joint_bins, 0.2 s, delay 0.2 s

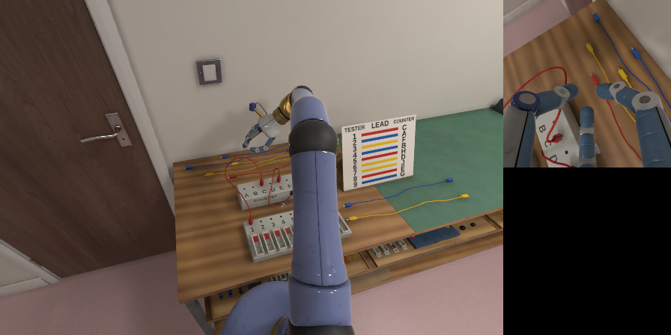R joints 15 49 -9 59 49 82 29, 668 -36 984, 18 64 -75, 52 -71 -48, 26, tips 0 -21 147, 18 11 146, -18 10 147. Torso joints 480. Base. Head -15 44. Camera 20 129 1508, 70 -19 -69, -26 -97 0

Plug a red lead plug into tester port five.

127 144 126 119 134 129 165 46 128 128 128 128 128 128 128 128 128 128 128 128 128 128 128
